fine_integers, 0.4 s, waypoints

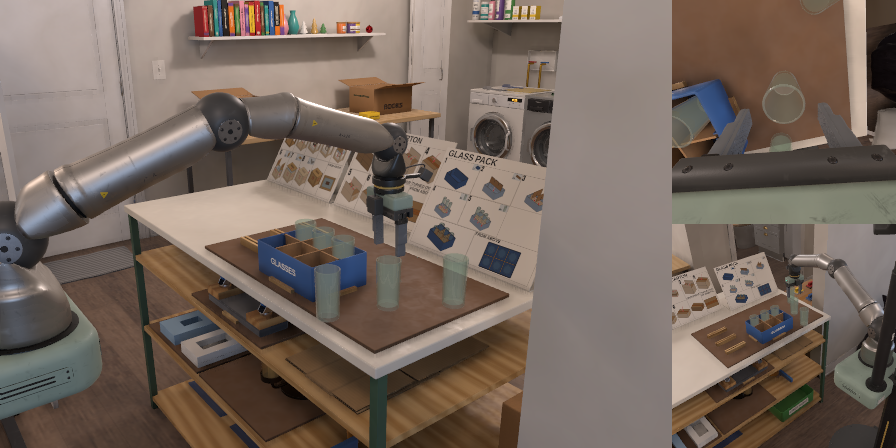R 739 -120 158, 3 0 -100, -17 -99 0, 75. Base. Camera -97 -1024 614, 58 75 -32, 79 -61 -1
73897,-12008,15804,-31291,2617,-521,7482,0,0,0

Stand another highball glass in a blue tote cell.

73933,-11995,10795,-31414,2624,-570,7482,-2,1,0
